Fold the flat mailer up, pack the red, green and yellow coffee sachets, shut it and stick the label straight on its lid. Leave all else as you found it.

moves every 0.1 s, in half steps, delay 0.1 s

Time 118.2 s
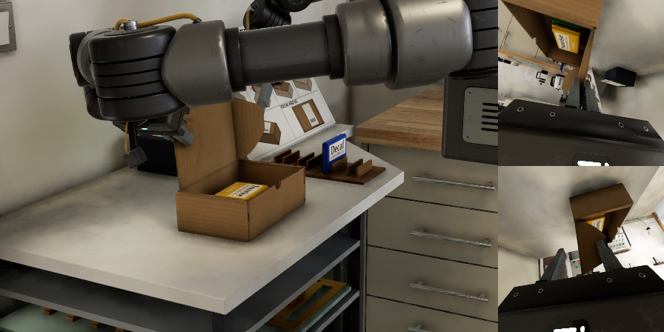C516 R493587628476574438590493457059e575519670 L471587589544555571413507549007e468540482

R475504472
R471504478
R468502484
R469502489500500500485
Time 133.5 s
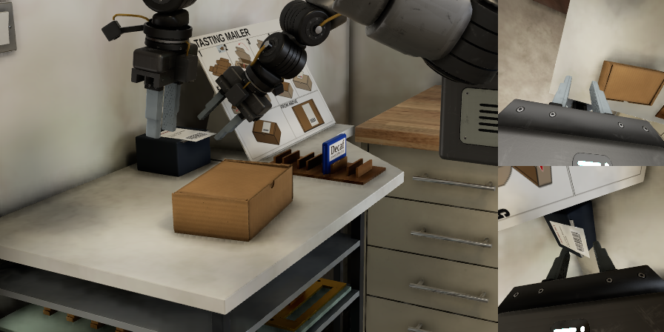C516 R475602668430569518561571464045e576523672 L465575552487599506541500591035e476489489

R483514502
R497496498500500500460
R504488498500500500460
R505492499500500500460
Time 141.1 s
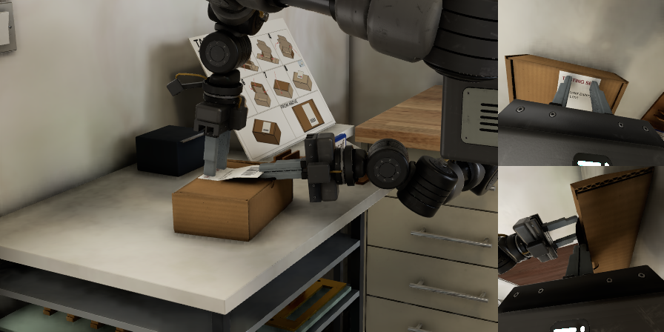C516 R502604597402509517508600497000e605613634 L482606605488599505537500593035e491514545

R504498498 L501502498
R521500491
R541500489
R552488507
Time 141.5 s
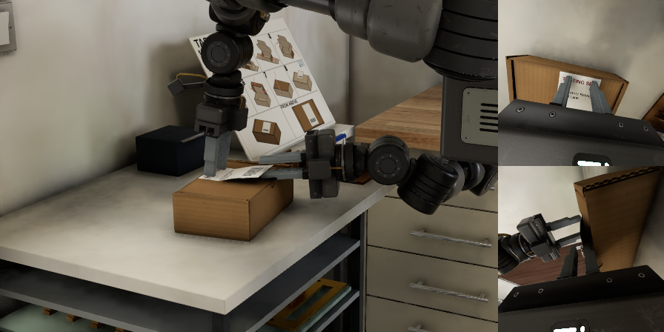C516 R503602597402508517508600497014e605613633 L482606605487599506537500593035e490514545

R548470537e545500526
R536456569e548486553
R526452591500500500536e540466579
R517452602e531442606
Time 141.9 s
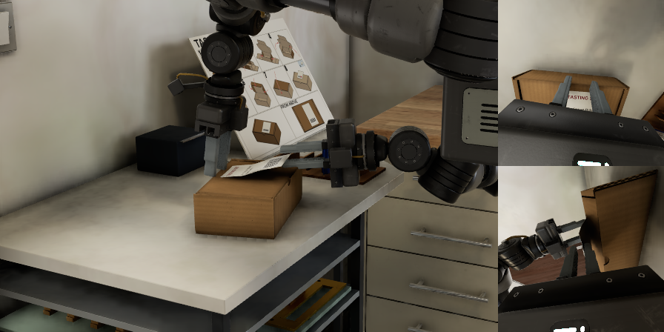C516 R512598602402509517508600497014e614614637 L482606605487599506537500593035e490514545

R512458604e530422617
R507462608e534404621
R505468602e538400610
R506480566e527430569
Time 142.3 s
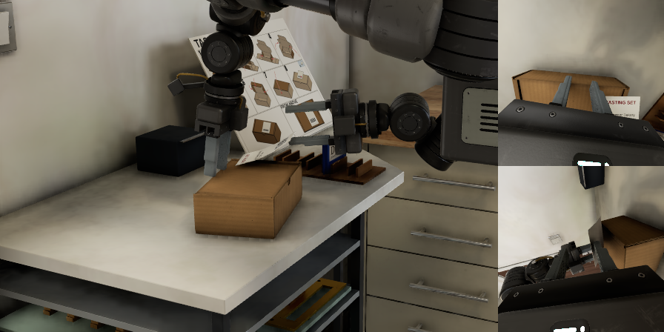C516 R515589623402509517508600497050e621599659 L482606605487599505537500593035e490514545

R503492527
R499500502
hold
hold
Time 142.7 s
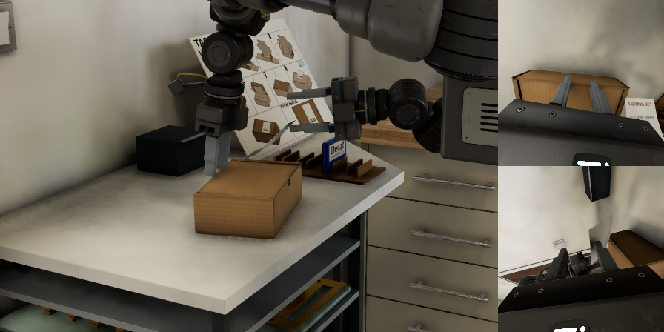C516 R516586632402509516508600497050e624590668 L482606605486599505537500593035e490514545

hold
L509488496
L521478491
L539480485
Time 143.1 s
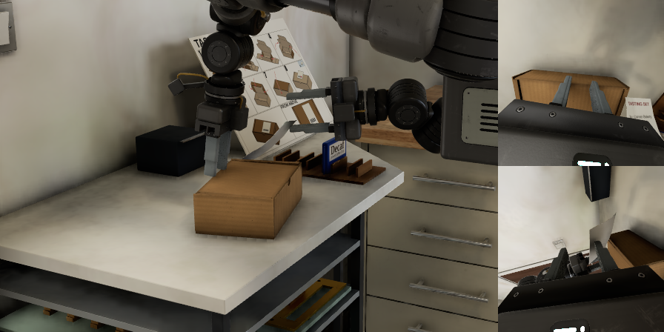C516 R516586632402509516508600497050e624590668 L482606605486599505537500593035e490513545

L548494481
L534508485
L515514495
L502520501
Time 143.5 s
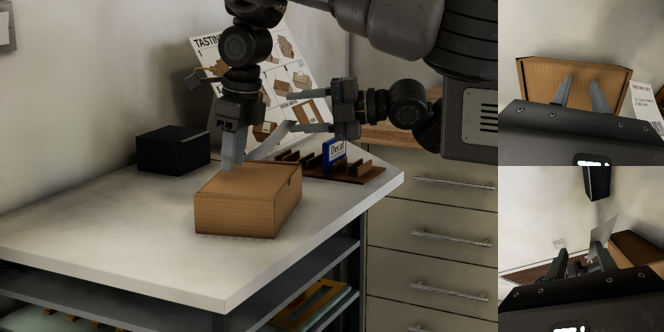C516 R516586632402509516508600497050e624590668 L490604602486599506537500593035e489511543

L500516500
L509498496
L522478490
L539480485
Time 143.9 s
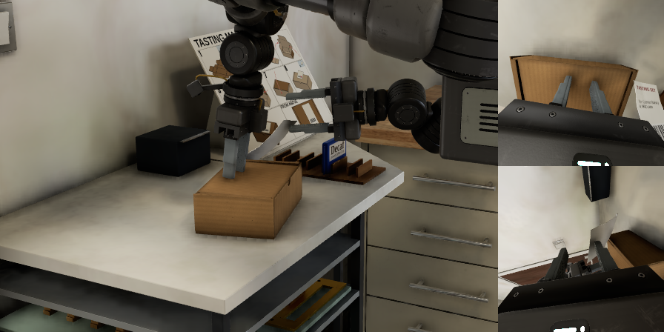C516 R515586632402509516508600497050e624590668 L490606602486599505537500593035e489513543

L546494480
L533508487
L515514495
L503518499
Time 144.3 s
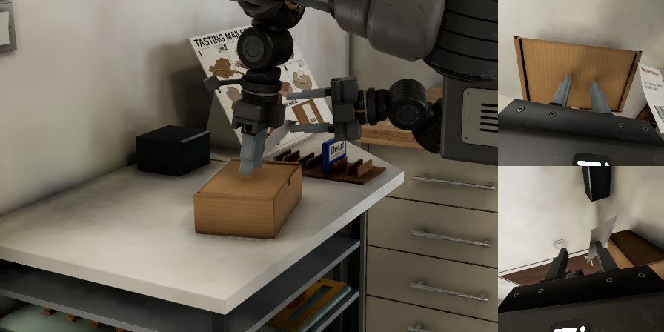C516 R516586632402509516508600497050e624590668 L498604599486599506537500593035e489511542

L498518499
L498512499
hold
hold
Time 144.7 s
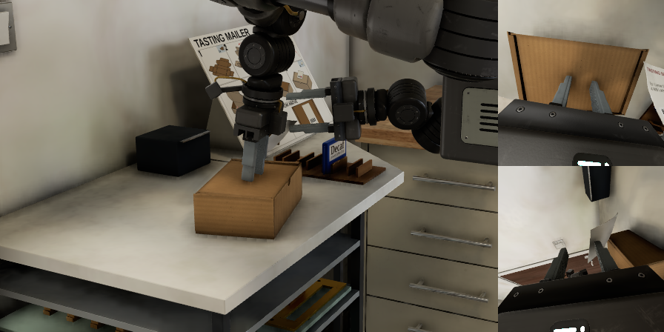C516 R516586632402509516508600497050e624590668 L498607599486599506537500593035e489513543

hold
hold
L500474500
L499444495500500500515
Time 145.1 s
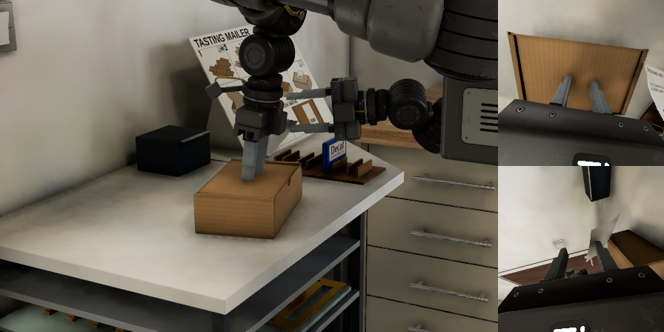C516 R516586632402509516508600497050e624590668 L498607599486599505537500593035e489513543

L495426472e495428465
L495434441e489422447
L488448412e474434425
L485464394e463458409
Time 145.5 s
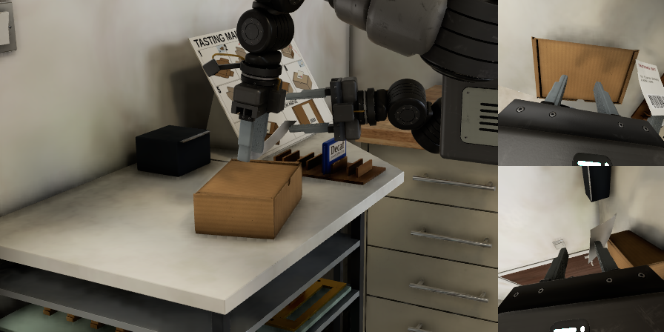C516 R516586632402509516508600497050e624590668 L498595593486599506537500593050e488502537

L482472388e460470401
L483474386e465472397
L485474387
L486474388
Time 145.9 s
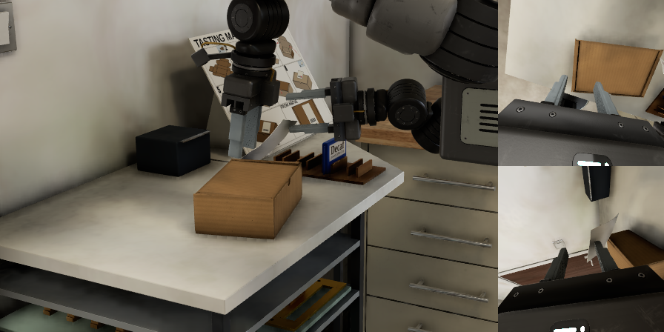C516 R515586632402509516508600497050e624590668 L494588572486599506537500593050e481494518

L485472387
L485474394
L490484429
L496494470
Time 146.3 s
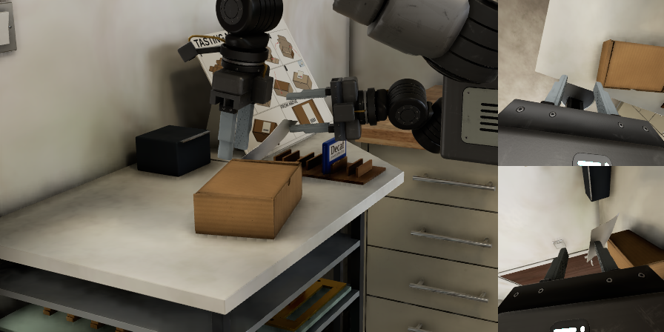C516 R516586632402509516508600497050e624590668 L491583550486599506537499593050e477490495

hold
hold
hold
hold
